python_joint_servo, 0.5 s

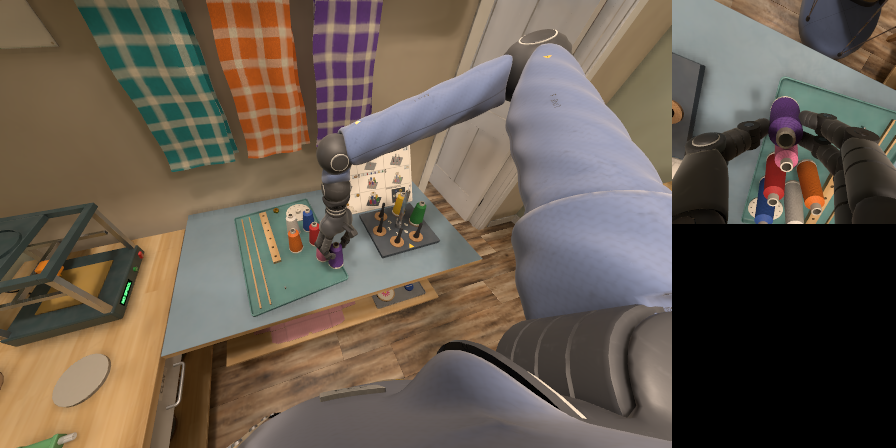R joints 104 40 -117 128 -69 -3 67, 581 -178 137, 0 0 -100, -32 95 0, 33, tips 0 -28 176, 15 28 178, -15 27 177. Torso joints 780. Base. Camera 134 -29 765, 65 -21 -73, -31 -95 0
arm.servo_j([1.822, 0.691, -2.047, 2.235, -1.212, -0.044, 1.164])
arm.gripper.move(0.033)
arm.move_thumb(0.000, -0.028, 0.176)
arm.move_index(0.015, 0.028, 0.178)
arm.move_middle(-0.015, 0.027, 0.177)
torso.move(0.780)
base.move(0.000, 0.000, 0.000)

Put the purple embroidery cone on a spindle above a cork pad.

arm.servo_j([1.948, 0.925, -2.089, 2.234, -1.276, 0.043, 0.930])
arm.gripper.move(0.019)
arm.move_thumb(0.000, -0.015, 0.172)
arm.move_index(0.015, 0.017, 0.175)
arm.move_middle(-0.015, 0.017, 0.175)
torso.move(0.777)
base.move(0.000, 0.000, 0.001)
